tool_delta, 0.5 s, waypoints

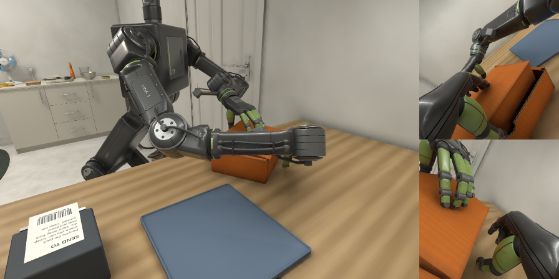R 223 304 607, 2 87 49, 38 -46 80, 33, tips 15 14 124, 15 80 125, 6 43 74, -10 41 66, -22 39 60. L 100 269 680, 17 94 -29, -49 33 81, 95, tips 18 8 123, 21 -100 126, 4 -104 125, -13 -104 122, -28 -102 103. Base. Camera 349, -1 38 93, 100 3 0

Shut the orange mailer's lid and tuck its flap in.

R500500500500500500499t501500500i501499500m500500500r500500500l500500500 L497494490470499500483t500498500i499511502m500500500r500500500l500501501 B500500500
